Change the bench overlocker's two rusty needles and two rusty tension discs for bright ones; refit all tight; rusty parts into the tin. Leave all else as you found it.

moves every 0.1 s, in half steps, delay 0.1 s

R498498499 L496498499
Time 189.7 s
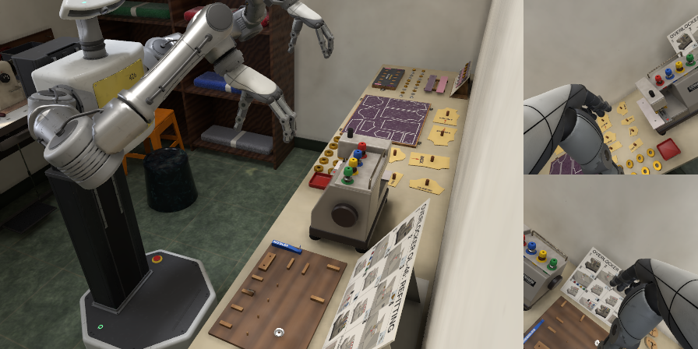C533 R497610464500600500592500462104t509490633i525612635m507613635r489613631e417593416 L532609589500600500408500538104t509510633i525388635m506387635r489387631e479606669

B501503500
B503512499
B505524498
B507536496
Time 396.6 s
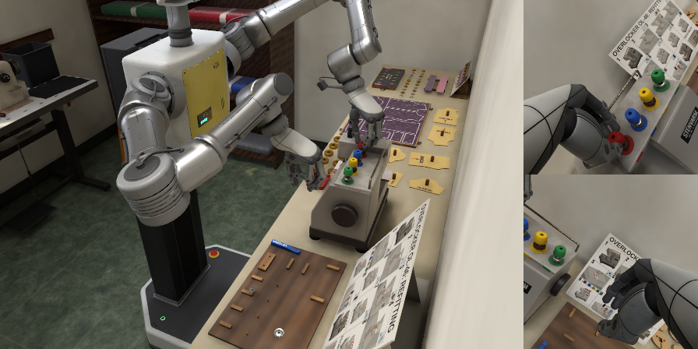C533 R519649468500600500590500457026t515530635i526571636m507571635r489543571e447607408 L566655524499600500429499570015t516466634i526435635m506436635r489456567e558562616

L498498501499390498500t501484495i498508497m500509496r500499497
L498498501501388498500t501482494i498509497m499510496r500499497e495494383
L498498501501390498500t501482494r500499497
L498498501502390499500t501481494r500499497
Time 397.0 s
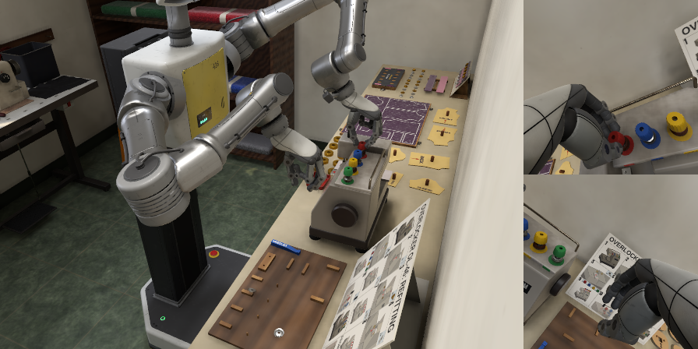C533 R519650468500600500590500457026t515530635i526571636m507571635r489543571e447607408 L566655523499600499400499497014t516466634i525436635m506436635r489455563e557560594

L499498502502390499500t501481494m500509496e494522410
L499498502502390499500t501481494r500499499
L499498502502390499500t501481494r499499499
L501498502500390500500t500481494
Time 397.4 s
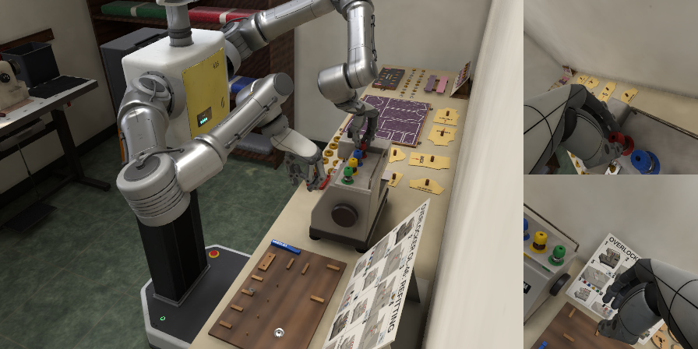C533 R519650468500600500590500457026t515530635i526571636m507571635r489543571e447607408 L565654523500600499434500425014t516466634i525436635m506436635r489454561e557566579

L501498502500390500500t500482494
L499498502500390500500t500482494
L501498502500390500500t500482494i499508497
L501498502498390501500t500482494
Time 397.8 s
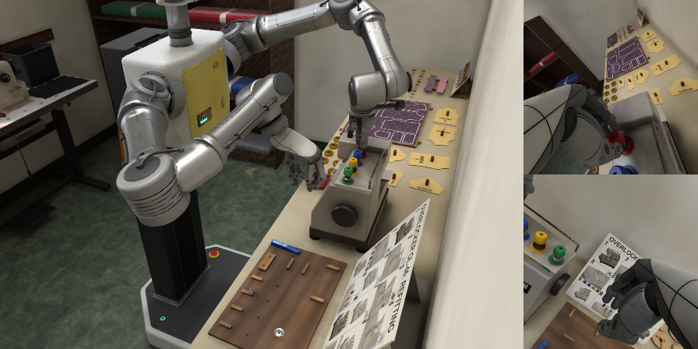C533 R519650468500600500590500457026t515530635i526571636m507571635r489543571e447607408 L565654523501600500510500400014t516466634i525436635m506436635r488454560e560576576

L499498502498392501500t500482494
L501498504498392501500t500482494
L501498504498390501500t500482494
L499498504498390501500t500482494
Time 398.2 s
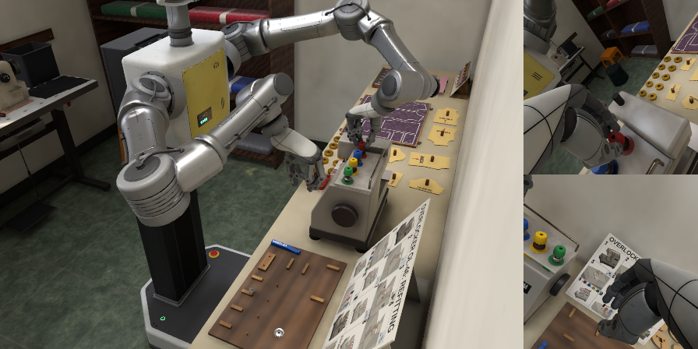C533 R519650468500600500590500457026t515530635i526571636m507571635r489543571e447607408 L565654523501600500579500439014t516466634i526436635m507436635r488454560e564583585

L499498504498390501500t500482494e514508583
L499498504496390501500t500482494
L499498504496388501500t499482494
L499498504498390501500t499482494
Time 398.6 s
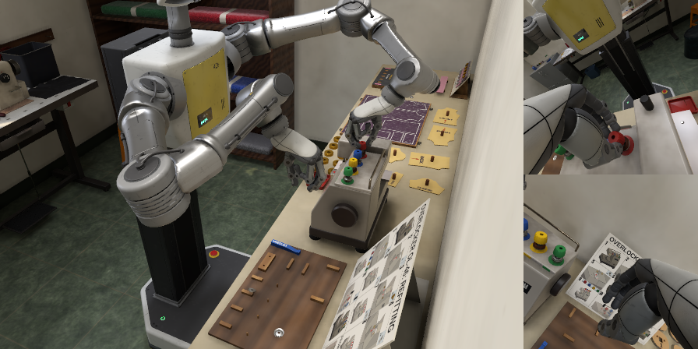C533 R519650468500600500590500457026t515530635i526571636m507571635r489543571e447608408 L566654523501600501599499516014t516466634i526436635m506436635r488454560e567583605

L499498504498390501500t499482494e488474594
L499498502498390501500t499482494
L499498502498390499500t499482494
L499498502496418499500t499482494
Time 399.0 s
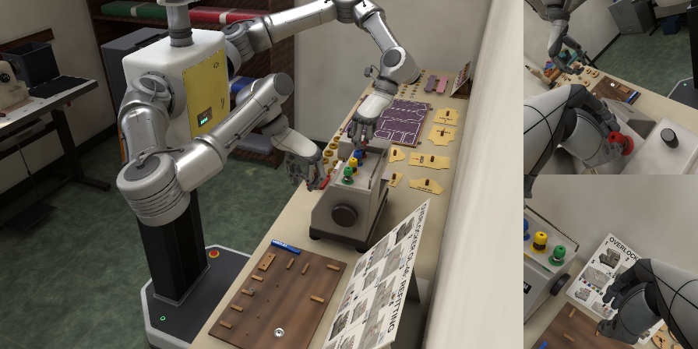C533 R519650468500600500590500457026t515530635i526571636m507571635r489543571e447607408 L566654523500600502556499583014t516466634i526436635m506436635r488454560e563574622

L499496502496462499500t499482494
L499498502t499482494
Lt499482494
Lt499483495i499507498
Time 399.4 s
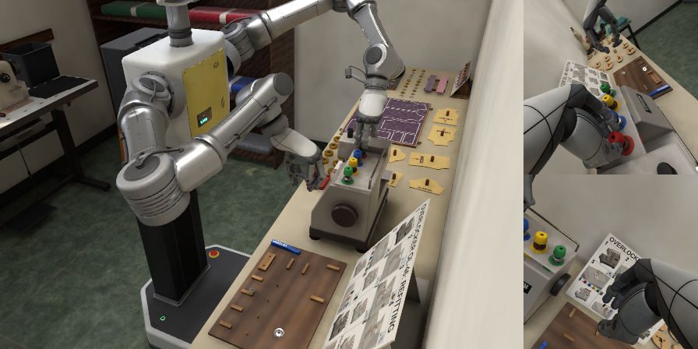C533 R519650468500600500590500457026t515530635i526571636m507571635r489543571e447607408 L566654523500600500532500595014t516466634i526436635m506436635r488454560e561571625

Lt499492498i499503499m500505498
Lt500501500i499500500m500501500
Li500499500m500499500
hold
L499498502t500501500i500499500m500499500
Li500499500m500499500
Lt499504500i500496500m500496500
Lt500503500
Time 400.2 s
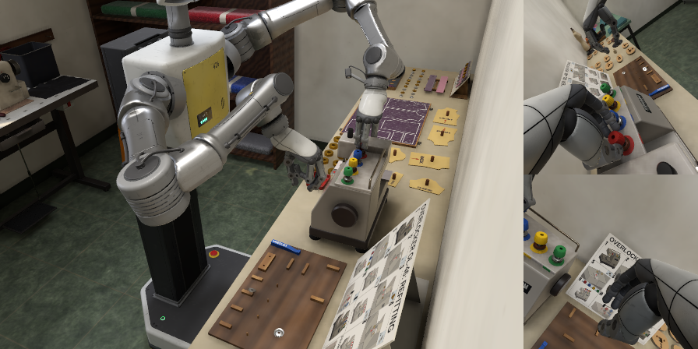C533 R519650468500600500590500457026t515530635i526571636m507571635r489543571e447607408 L566654523500600500532500595019t515469634i526433635m507433636r488454560e561571625

Lt500501500r500501501
Li500498500m500497500r500502505
L498496501500528500500r501501506
L499492502500572500500r501501506
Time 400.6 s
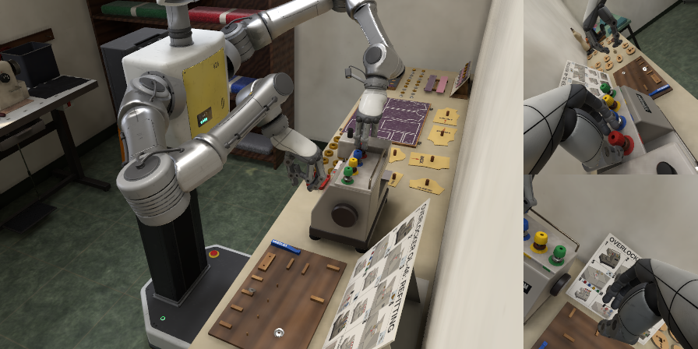C533 R519650468500600500590500457026t515530635i526571636m507571635r489543571e447607408 L566654524500600500534500594025t515471634i526430635m507429636r488455563e562573624

L499490502500600500500i500499500r501501506
L498490501500608500500r500501505e521534411
L498492499502610499500e515524394
L496492499502610499500r500500502e509522388
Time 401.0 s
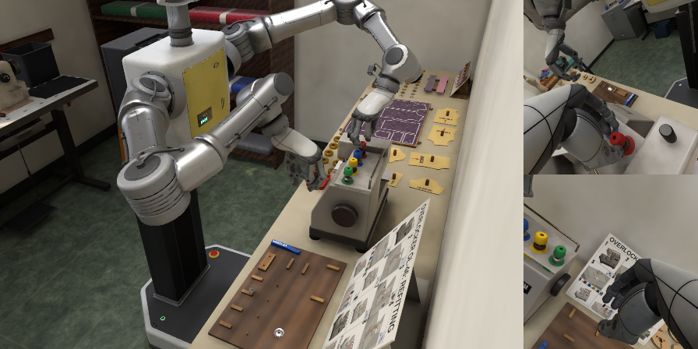C533 R519650468500600500590500457026t515530635i526571636m507571635r489543571e447607408 L566653524500600499588500548026t515470634i526428635m507428636r489456570e566581609

L496496499502610499500e501516388
L496498501502610499500
L498498501504610499500
L498498501503610497500
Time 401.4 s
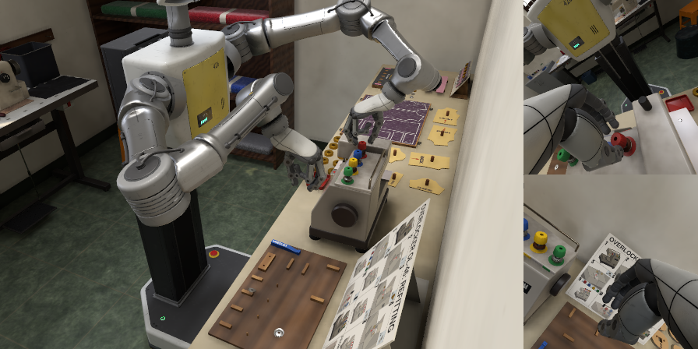C533 R519650468500600500590500457026t515530635i526571636m507571635r489543571e447607408 L566652524499600498595500468026t515470634i526428635m507428636r489456571e565583589

L496496501501610498500
L496496501501608498500e470456436
L499498502503610497500e461434442
L499496502501610498500e461432457
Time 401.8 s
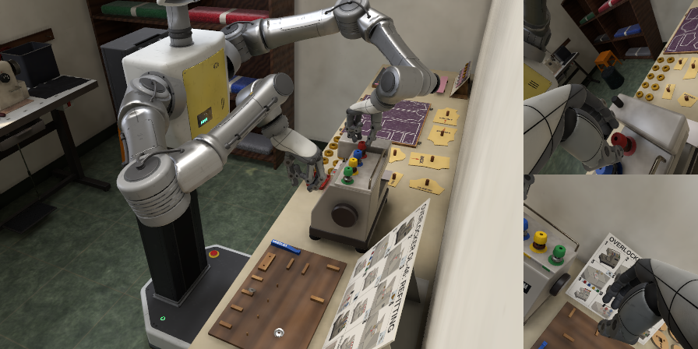C533 R519650468500600500590500457026t515530635i526571636m507571635r489543571e447607408 L566652523499600499541499409026t515470634i526428635m507428636r490456571e559574576

L499496504501610498500
L499496504501610498500
L499498504501610498500e486458516
L499498504499608498500
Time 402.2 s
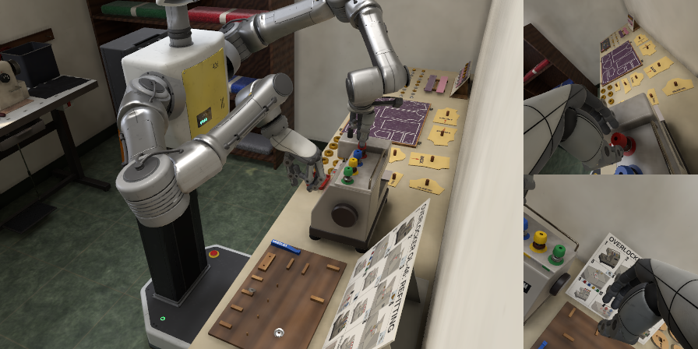C533 R519650468500600500590500457026t515530635i526571636m507571635r489543571e447607408 L565652523499600500461500408026t515470634i526428635m507428636r490456571e555563577

L499498502500608500500
L499496502500608500500
L499498502499608498500
L499498504498608499500
